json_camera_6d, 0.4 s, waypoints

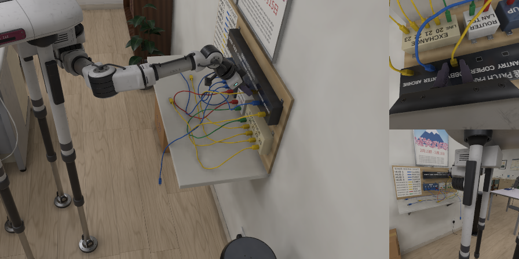R 197 -149 1509, 63 43 64, -22 -69 68, 27. Base. Camera 1988, 8 -72 -69
{"arm": {"position": [0.197, -0.149, 1.509], "rotation": [-0.743, 0.577, 0.340, -0.225, -0.693, 0.685], "gripper": 0.027}, "base": [0.000, 0.000, 0.000]}

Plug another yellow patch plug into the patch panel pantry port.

{"arm": {"position": [0.172, -0.171, 1.503], "rotation": [-0.743, 0.577, 0.338, -0.226, -0.693, 0.685], "gripper": 0.027}, "base": [0.000, 0.000, 0.000]}
